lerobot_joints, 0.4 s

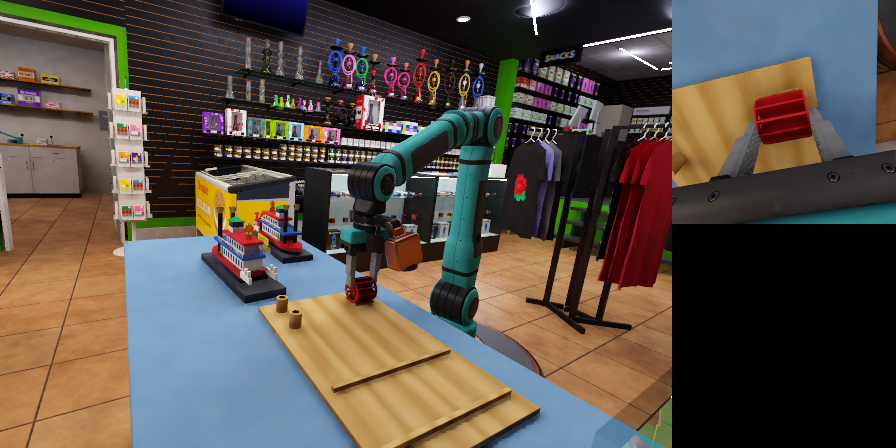R joints -9 -4 116 0 67 -75, 590 84 63, 0 0 -100, -99 11 0, 53. Camera 1092 627 344, -59 -78 -21, -80 59 7
{"j1.pos": -9.1, "j2.pos": -3.5, "j3.pos": 116.0, "j4.pos": -0.1, "j5.pos": 67.2, "j6.pos": -74.7, "grip.pos": 48}

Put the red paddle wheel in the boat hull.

{"j1.pos": -6.0, "j2.pos": -2.2, "j3.pos": 110.1, "j4.pos": -0.1, "j5.pos": 71.8, "j6.pos": -78.3, "grip.pos": 39}
